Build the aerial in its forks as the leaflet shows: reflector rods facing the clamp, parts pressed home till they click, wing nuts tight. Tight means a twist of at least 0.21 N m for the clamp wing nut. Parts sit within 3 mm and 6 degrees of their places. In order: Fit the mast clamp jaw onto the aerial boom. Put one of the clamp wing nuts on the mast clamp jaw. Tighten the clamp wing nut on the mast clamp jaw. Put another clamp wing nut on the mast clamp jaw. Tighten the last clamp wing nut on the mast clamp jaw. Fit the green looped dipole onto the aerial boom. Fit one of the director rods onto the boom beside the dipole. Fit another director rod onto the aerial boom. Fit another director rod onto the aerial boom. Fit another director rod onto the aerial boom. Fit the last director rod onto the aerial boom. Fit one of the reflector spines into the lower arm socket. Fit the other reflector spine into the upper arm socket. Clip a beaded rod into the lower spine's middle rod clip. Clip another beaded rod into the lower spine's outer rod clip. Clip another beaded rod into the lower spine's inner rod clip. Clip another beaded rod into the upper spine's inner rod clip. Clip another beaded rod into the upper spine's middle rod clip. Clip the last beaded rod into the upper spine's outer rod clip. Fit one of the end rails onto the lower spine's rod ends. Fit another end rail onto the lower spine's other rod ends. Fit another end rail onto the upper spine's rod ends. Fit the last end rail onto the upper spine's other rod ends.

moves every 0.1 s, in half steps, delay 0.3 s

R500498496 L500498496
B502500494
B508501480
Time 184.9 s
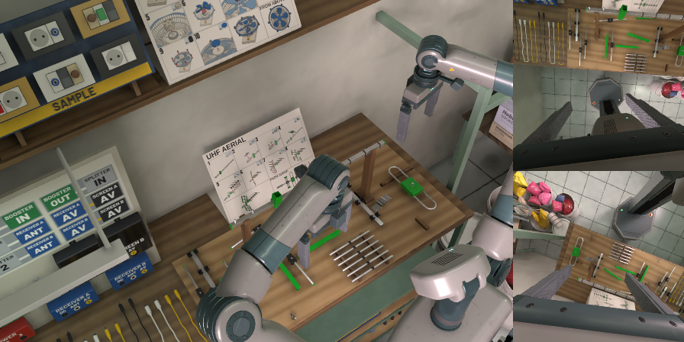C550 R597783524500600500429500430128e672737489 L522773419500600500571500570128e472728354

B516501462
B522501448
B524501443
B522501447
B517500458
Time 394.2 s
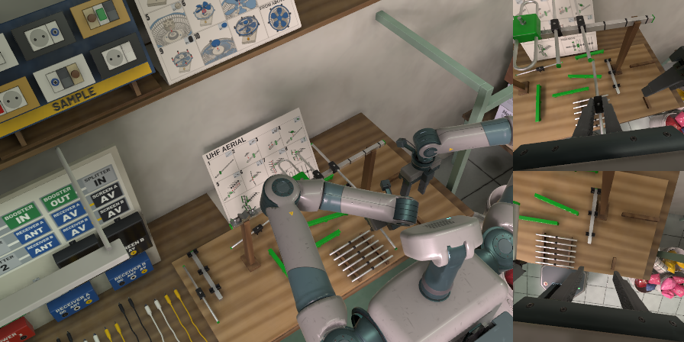C550 R606859516499600501584500554070e690782510 L571849497486585551590489543019e496778461

L450444609497494504500e495476494
L442460610495490507500e511480499
L439472614495488512500
L445486613494486514500
L454494609494488514500
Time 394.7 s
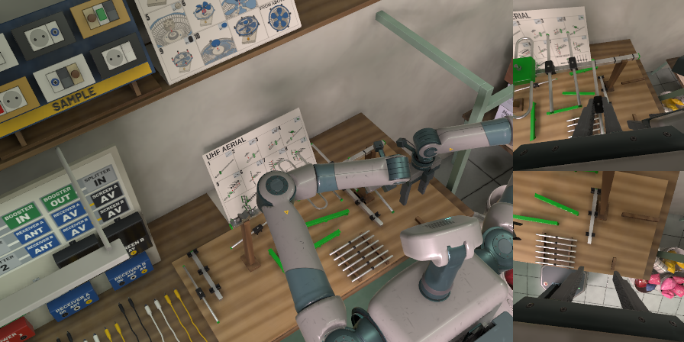C550 R606859516499600501584500554070e690782510 L567835517488586550589487544019e494774460

L467500586495490512500
L476502559498492510500
L486500530
L494500510502498504500
hold
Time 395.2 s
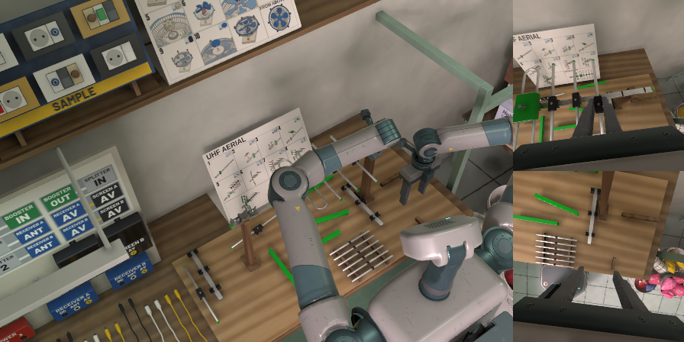C550 R606859516499600501584500554070e691782510 L557832541476587543586498552019e503773462

hold
hold
hold
hold
hold
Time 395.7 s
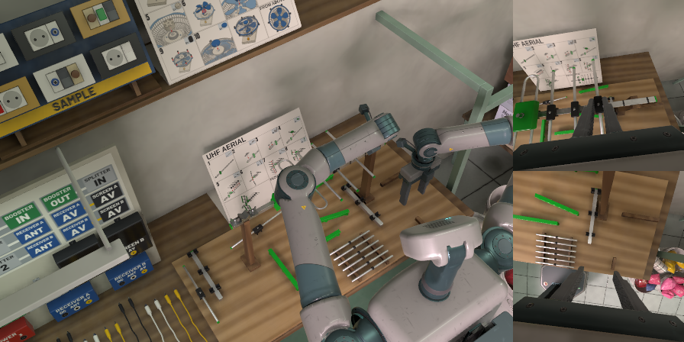C550 R606859516499600501584500554070e690782510 L555833545473586543584500553019e507774463

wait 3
L498496496
hold
hold
L500500496
L498506496500502500500
L498512496
L498516496
L498516496
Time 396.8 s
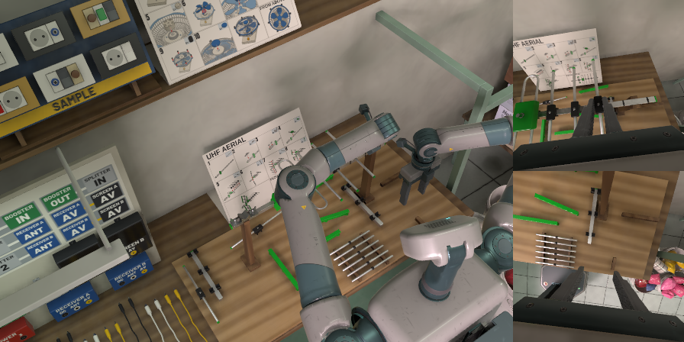C550 R606859516499600501584500554070e691782510 L555833545473586543584500553019e507774463

L498516496
L499514498
L501514497
L499516498
L498516496
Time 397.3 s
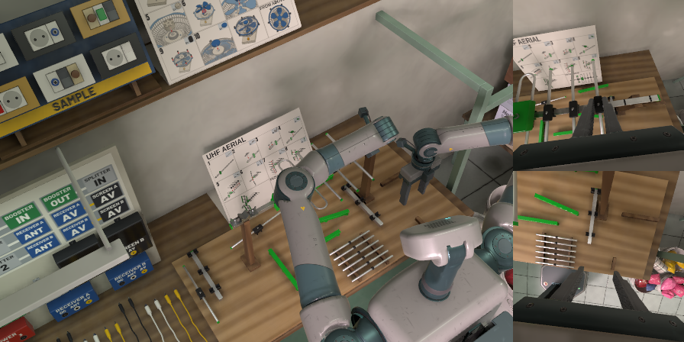C550 R606859516499600501584500554070e691782510 L555837545473586543585500553019e506776463

L498516496
L498520496497500499500
L498522496
L498522496
L498524496497500499500
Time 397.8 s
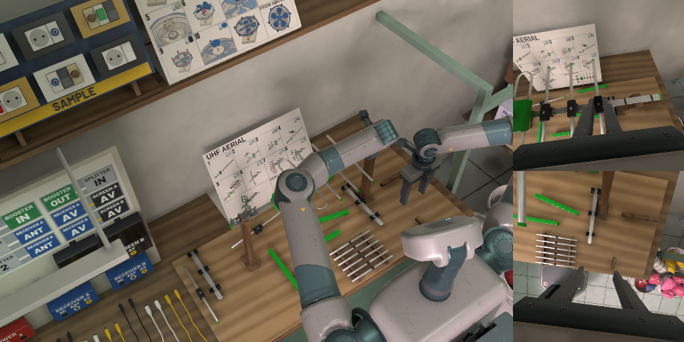C550 R606859516499600501584500554070e690782510 L555838545473586544585500553019e506777463

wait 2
L499508498499500498500
L498512496497500499500
L498508496
L498502496500500500515
L497500495
